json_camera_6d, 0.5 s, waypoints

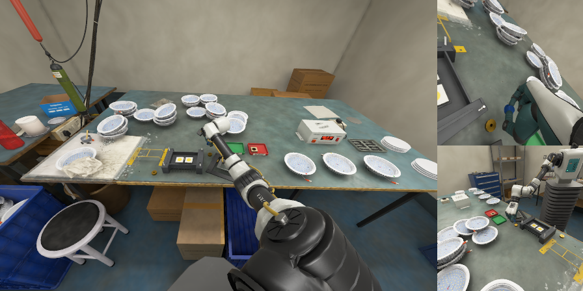R -59 -9 880, -5 75 66, -46 -61 65, 3, tips 18 33 106, 19 59 108, 6 44 63, -10 41 57, -22 41 52. Base. Head -45 38. Camera 643, 5 -75 -66
{"arm": {"position": [-0.059, -0.009, 0.880], "rotation": [-0.886, 0.274, -0.375, -0.461, -0.607, 0.647], "gripper": 0.003, "thumb": [0.018, 0.033, 0.106], "index": [0.019, 0.059, 0.108], "middle": [0.006, 0.044, 0.063], "ring": [-0.010, 0.041, 0.057], "little": [-0.022, 0.041, 0.052]}, "base": [0.000, 0.000, 0.000], "head": [-0.784, 0.662]}

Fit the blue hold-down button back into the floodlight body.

{"arm": {"position": [-0.146, 0.019, 0.811], "rotation": [-0.758, 0.402, -0.514, -0.650, -0.526, 0.548], "gripper": 0.000, "thumb": [0.019, 0.042, 0.102], "index": [0.020, 0.050, 0.104], "middle": [0.006, 0.045, 0.063], "ring": [-0.010, 0.042, 0.056], "little": [-0.021, 0.041, 0.052]}, "base": [0.000, 0.000, 0.000], "head": [-0.784, 0.661]}
